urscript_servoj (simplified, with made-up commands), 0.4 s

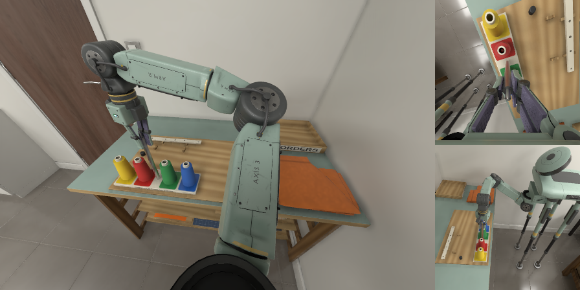R joints 16 117 -75 94 -61 101 15, 602 291 1003, 0 0 -100, 94 -35 0, 14. Torso joints 572. Base. Camera 241 7 1311, 76 7 -64, 9 -100 0
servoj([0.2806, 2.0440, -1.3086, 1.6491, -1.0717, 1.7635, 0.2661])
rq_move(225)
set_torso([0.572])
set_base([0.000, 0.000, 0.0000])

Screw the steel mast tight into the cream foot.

servoj([0.2734, 2.0314, -1.2995, 1.6475, -1.0843, 1.7781, 1.1341])
rq_move(254)
